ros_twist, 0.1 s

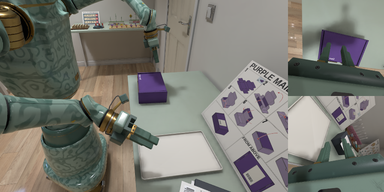R 479 -451 128, 86 -31 -41, 28 -38 88, 34. L 571 51 180, 23 0 -97, -3 -100 0, 30. Base. Camera 432 -745 505, 7 81 -58, 100 -9 -1

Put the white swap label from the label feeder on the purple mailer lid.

right_twist: {linear: {x: -0.018, y: -0.231, z: -0.015}, angular: {x: -0.49, y: -0.31, z: 0.46}}
right_gripper: {position: 0.034}
left_twist: {linear: {x: 0.000, y: 0.000, z: 0.000}, angular: {x: 0.00, y: 0.00, z: 0.00}}
left_gripper: {position: 0.030}
cmd_vel: {linear: {x: 0.000, y: 0.000}, angular: {z: 0.00}}
